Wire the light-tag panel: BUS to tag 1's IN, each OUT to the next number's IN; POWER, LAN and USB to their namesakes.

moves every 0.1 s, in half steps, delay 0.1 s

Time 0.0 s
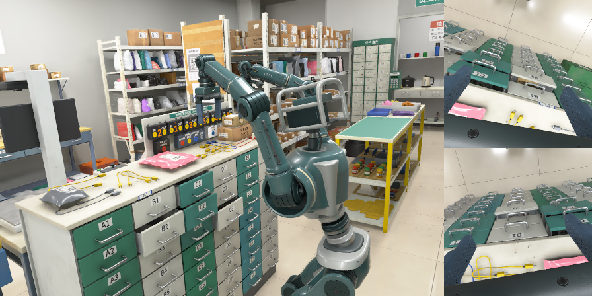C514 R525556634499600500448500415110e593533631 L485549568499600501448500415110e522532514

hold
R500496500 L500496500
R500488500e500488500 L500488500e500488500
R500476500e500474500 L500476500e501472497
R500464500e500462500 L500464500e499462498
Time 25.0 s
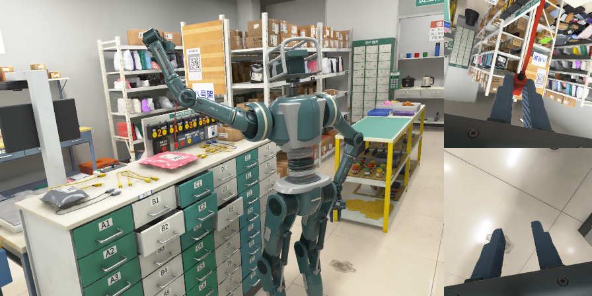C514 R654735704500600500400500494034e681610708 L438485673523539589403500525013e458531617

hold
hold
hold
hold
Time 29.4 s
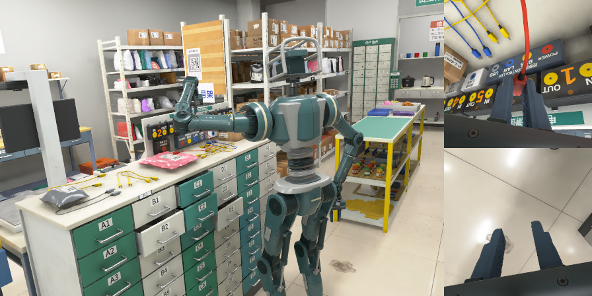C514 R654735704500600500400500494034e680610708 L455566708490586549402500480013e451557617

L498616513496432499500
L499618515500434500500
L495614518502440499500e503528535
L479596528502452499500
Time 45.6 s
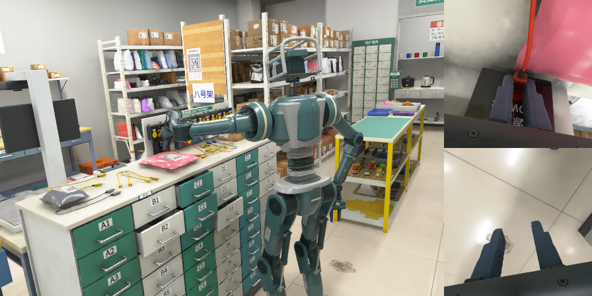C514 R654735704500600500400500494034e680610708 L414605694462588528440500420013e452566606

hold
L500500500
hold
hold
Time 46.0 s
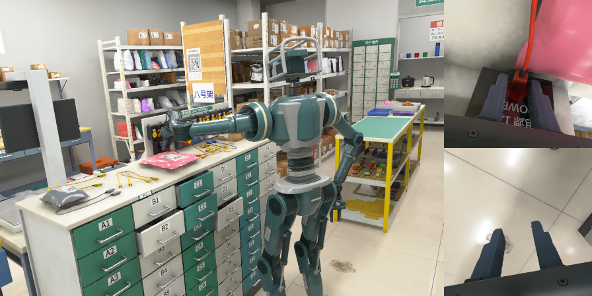C514 R654735704500600500400500494034e680610708 L413605695462588528440500420026e452566606

hold
hold
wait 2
L507488496
L517474493
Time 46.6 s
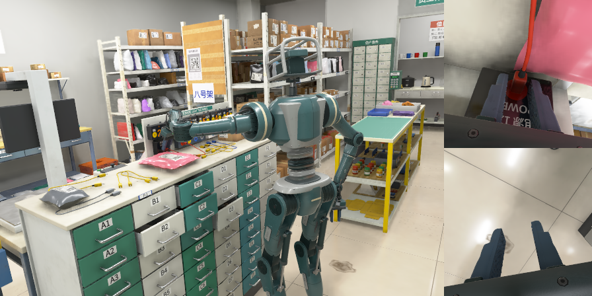C514 R654735704500600500400500494034e680610708 L414605694462588528440500420026e452566606

L530460495
L545456502
L565466527e495488523
L580480554497502499503e491490551
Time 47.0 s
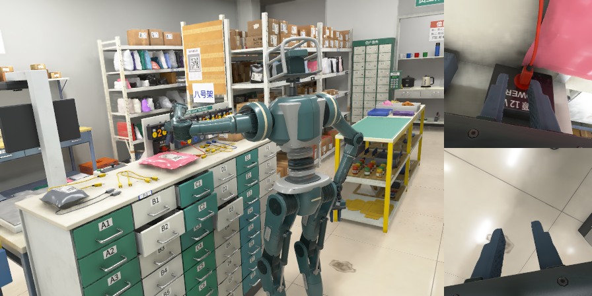C514 R654735704500600500400500494034e680610708 L422597694462588528441501420026e452564605

L585490567
L586496571500502500500
L586496571500504500500
L586498573
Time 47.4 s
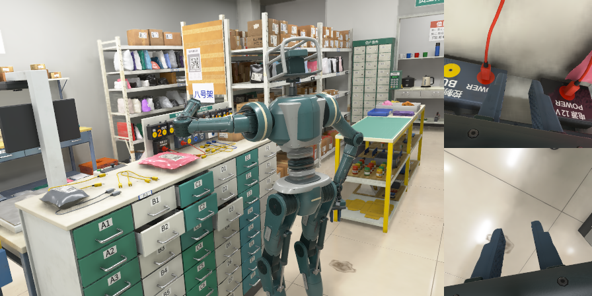C514 R654735704500600500400500494034e680610708 L441594709463589528439500421029e451563619

L586498573499502498500e512494589
L583500570499502498503e521488584
L571516559
L554534544500502500500
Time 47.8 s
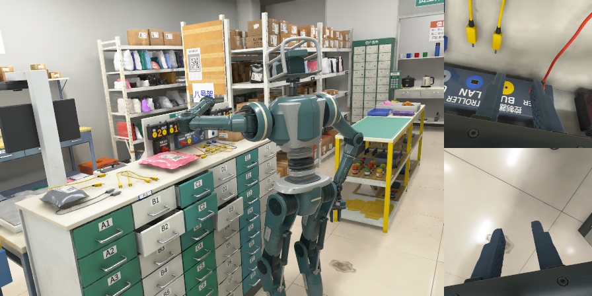C514 R654735704500600500400500494034e680610708 L460595725464589528438500422032e453562638

L529540524
L511534509
L503518501
hold
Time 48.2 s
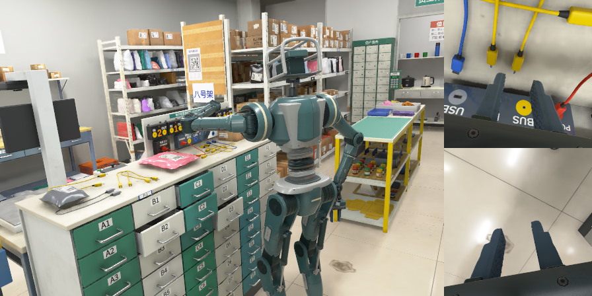C514 R654735704500600500400500494034e681610708 L465602730464589528437500422032e456565646

L500502500
hold
hold
hold
L494514506500502500496
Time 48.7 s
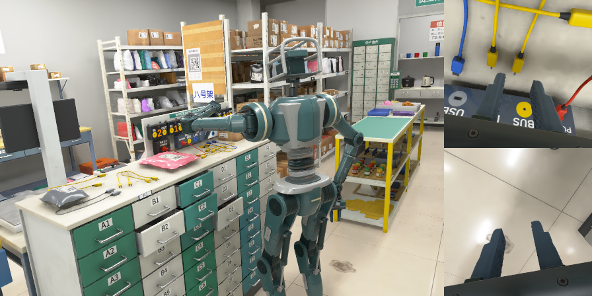C514 R654735704500600500400500494034e681610708 L465602730465589529437500422032e456566646

L487532513500502500491
L487544513501502502500
L491544511503502501500
L496536506
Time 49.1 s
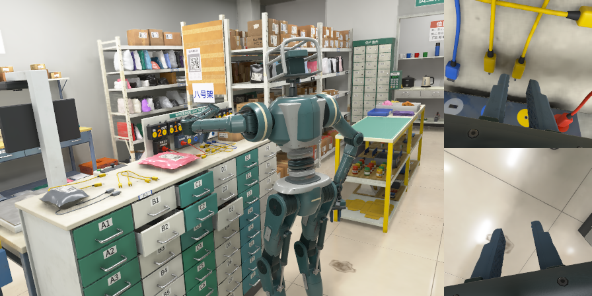C514 R654735704500600500400500494034e681610708 L463608732464589529436500423023e456568646

L500526500
hold
L500502500
hold
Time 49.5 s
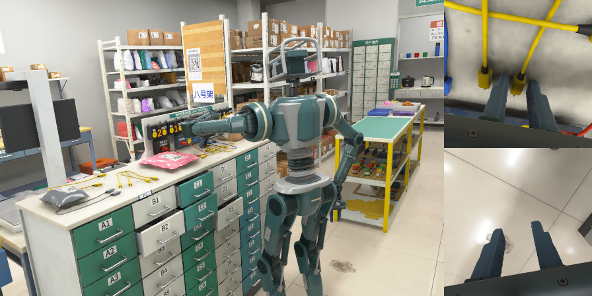C514 R654735704500600500400500494034e681610708 L463614733465589530436500423023e456571646

L500500500500500500477
hold
hold
hold
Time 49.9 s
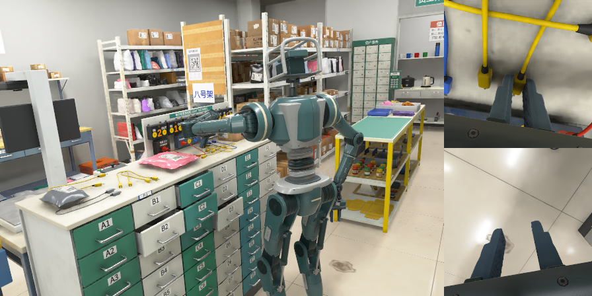C514 R654735704500600500400500494034e681610708 L463614733464589530436500423013e456571646

hold
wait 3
L496488501
L493476498
L494466487500498500500
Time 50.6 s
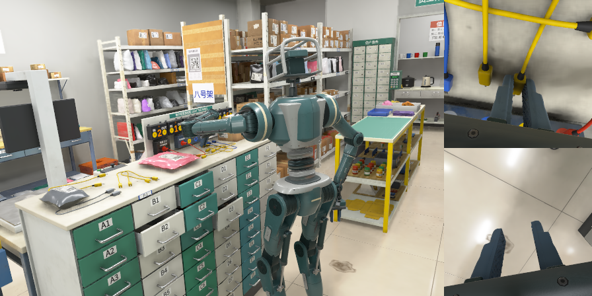C514 R654735704500600500400500494034e681610708 L462613733465589530436500423013e456571646

L495462477500496500500
L484474482500494500500
L471490495500492500500e498490492
L468498506e500492500
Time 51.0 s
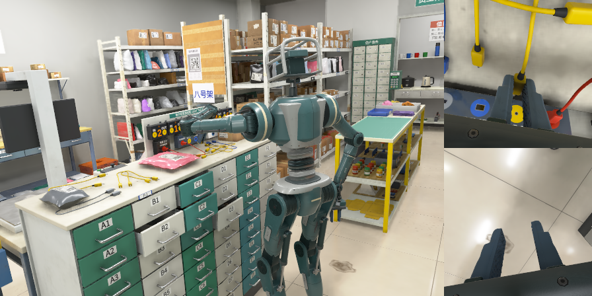C514 R654735704500600500400500494034e681610708 L459606729464589529439500421013e455568643

L476502512e502498506
L488502508e502502506
L497500503501500502500e501500502
Le501500502
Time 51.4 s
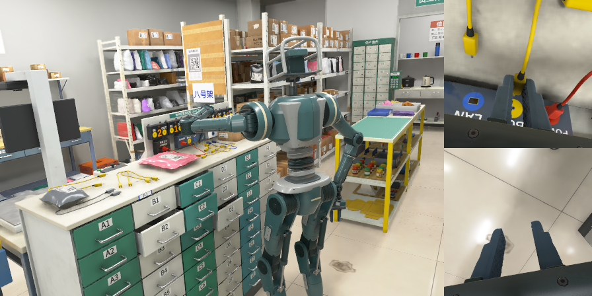C514 R654735704500600500400500494034e680610708 L455606731463589528440500420013e455567643

hold
L500500500
L492496502
L485494505
